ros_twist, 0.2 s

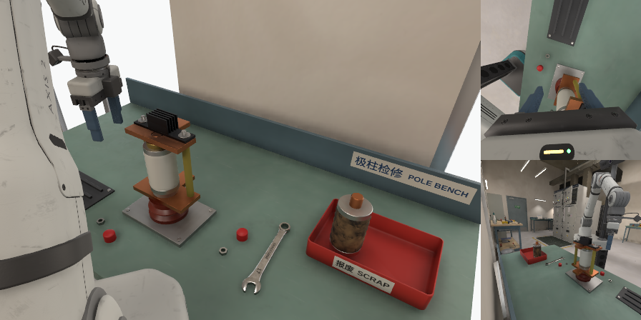R 77 559 249, 1 -1 -100, 50 87 0, 72. Base. Camera 162 -135 594, 25 79 -56, 95 -30 0

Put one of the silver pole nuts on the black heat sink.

twist: {linear: {x: -0.136, y: -0.072, z: -0.173}, angular: {x: 0.01, y: 0.03, z: 0.60}}
gripper: {position: 0.032}
cmd_vel: {linear: {x: 0.000, y: 0.000}, angular: {z: 0.00}}
